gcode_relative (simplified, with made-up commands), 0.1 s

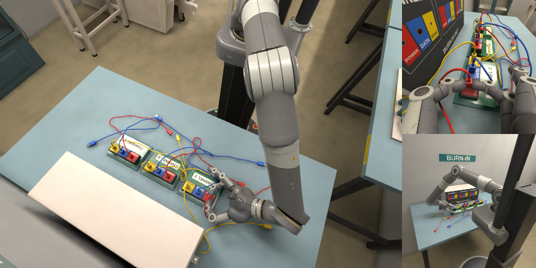R 604 92 56, 8 -85 -52, -99 -10 1, 7, tips 0 -17 157, 30 94 176, 0 13 160, -30 94 177. Base. Camera 778 136 839, -44 -20 -87, -43 90 1

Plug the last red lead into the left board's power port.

G91 G1 X0.3 Y-0.1 Z-0.1 A0.0 B0.0 C0.0 S0.0
